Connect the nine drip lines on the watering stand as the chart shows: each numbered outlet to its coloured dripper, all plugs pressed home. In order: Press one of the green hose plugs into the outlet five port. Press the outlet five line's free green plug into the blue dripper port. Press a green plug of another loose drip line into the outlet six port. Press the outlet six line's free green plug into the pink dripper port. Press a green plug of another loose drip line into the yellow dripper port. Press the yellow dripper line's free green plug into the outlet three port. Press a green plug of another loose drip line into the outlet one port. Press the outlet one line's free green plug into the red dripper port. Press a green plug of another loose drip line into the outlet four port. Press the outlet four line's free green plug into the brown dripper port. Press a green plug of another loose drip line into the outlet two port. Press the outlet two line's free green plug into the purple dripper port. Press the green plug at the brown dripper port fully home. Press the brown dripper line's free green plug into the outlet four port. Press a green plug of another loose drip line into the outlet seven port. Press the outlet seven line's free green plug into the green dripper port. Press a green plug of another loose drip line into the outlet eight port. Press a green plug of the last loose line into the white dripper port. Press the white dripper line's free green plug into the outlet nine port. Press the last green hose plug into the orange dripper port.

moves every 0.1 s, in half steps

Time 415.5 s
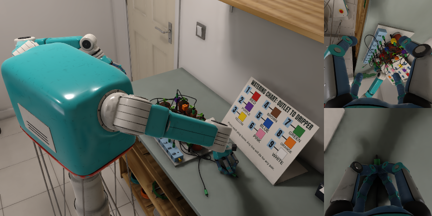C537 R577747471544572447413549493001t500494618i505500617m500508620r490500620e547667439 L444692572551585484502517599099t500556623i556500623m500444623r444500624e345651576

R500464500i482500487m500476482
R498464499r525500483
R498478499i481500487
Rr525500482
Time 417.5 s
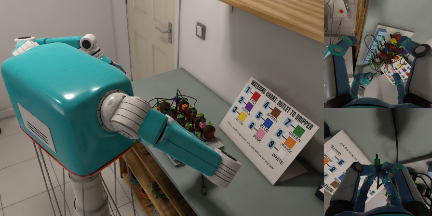C537 R541722475565575515464513592000t500494619i505500618m500508621r490500621e547674407 L444692572551585484502517599099t500556623i556500623m500444623r444500624e345651576

R437498539577528507500e454554483
R435504545578526513500e449556486
R435510547573522516500
R438516547555514515500
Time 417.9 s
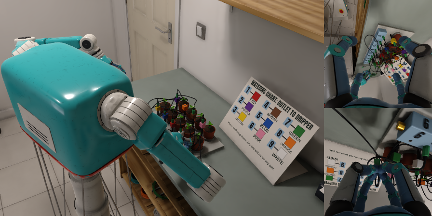C537 R527723485565564542484458589000t500494619i505500618m500508621r490500621e536686404 L444692572551585484502517599099t500556623i556500623m500444623r444500624e345651576

R447522542536508509500
R462532531519504505500
R476534516
R489520507
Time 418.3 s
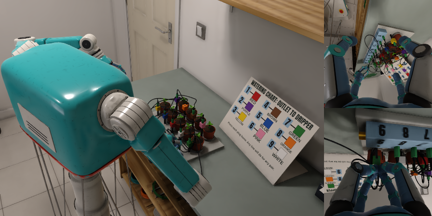C537 R518729492564559550490442581000t500494619i505500618m500508621r490500621e527693406 L444692572551585484502517599099t500556623i556500623m500444623r444500624e345651576

hold
hold
hold
hold
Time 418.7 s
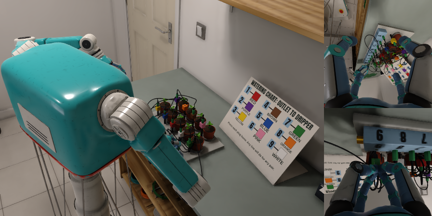C537 R518730492563559550490443581000t500494619i505500618m500508621r490500621e527693406 L444692572551585484502517599099t500556623i556500623m500444623r444500624e345650576

hold
R498502499
R497506497
R497510497
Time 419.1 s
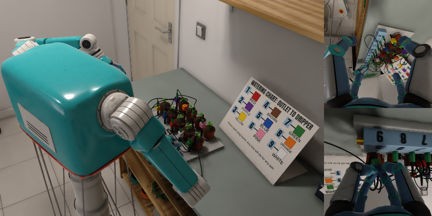C537 R518730492564559550490443581000t500494619i505500618m500508621r490500621e526694406 L444692572551585484502517599099t500556623i556500623m500444623r444500624e345650576

R500512497e503498503
R498512499
R498508499
R500506497
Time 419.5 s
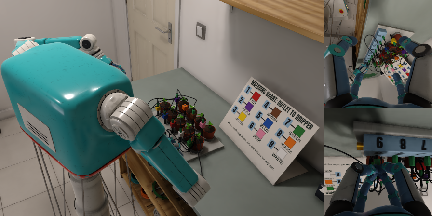C537 R518732492564559550489442581000t500494619i505500618m500508621r490500621e527694407 L444692572551585484502517599099t500556623i556500623m500444623r444500624e345651576

hold
R501504498
hold
hold
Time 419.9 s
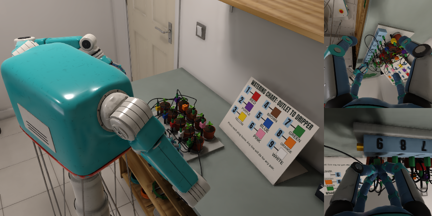C537 R518733492564559550489442581000t500494619i505500618m500508621r490500621e527694406 L444692572551585484502517599099t500556623i556500623m500444623r444500624e345651576

R501508498
R501512498
R500518497
R500522497i481500486
